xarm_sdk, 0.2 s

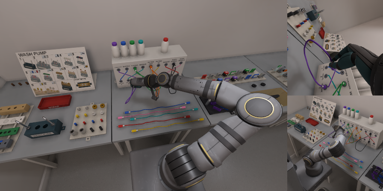R 486 120 181, 49 21 -85, 24 90 36, 0, tips 12 31 105, 13 46 106, 6 37 56. Base. Head -10 51. Camera 15 145 676, 62 -11 -78, -17 -98 0
arm.set_servo_cartesian([486.1, 120.4, 181.4, 156.7, 23.0, 155.3])
arm.set_gripper_position(0)
arm.move_thumb(12.2, 31.0, 105.1)
arm.move_index(13.5, 45.8, 106.2)
arm.move_middle(5.6, 36.9, 55.8)
base.move(0.0, 0.0, 0.0)
head.move(-10.0, 50.9)

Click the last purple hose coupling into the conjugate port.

arm.set_servo_cartesian([516.8, 172.7, 182.1, 164.5, 28.8, 166.7])
arm.move_thumb(13.2, 39.5, 102.6)
arm.move_index(15.0, 37.4, 103.6)
arm.move_middle(5.7, 36.9, 56.5)
base.move(0.2, 0.0, 0.0)
